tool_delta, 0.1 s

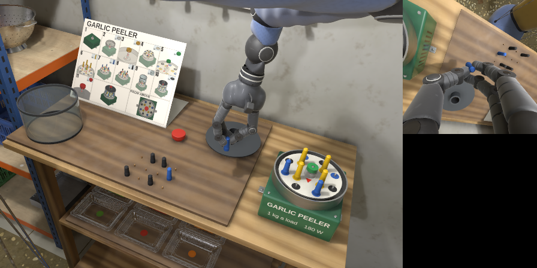R 118 584 718, -18 98 -8, -98 -17 6, 0, tips 0 -10 174, 15 14 179, -15 -3 172. Camera 752, 4 63 78, 100 -7 0

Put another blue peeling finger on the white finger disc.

R499450475501499506500t500535477i500460477m500482489
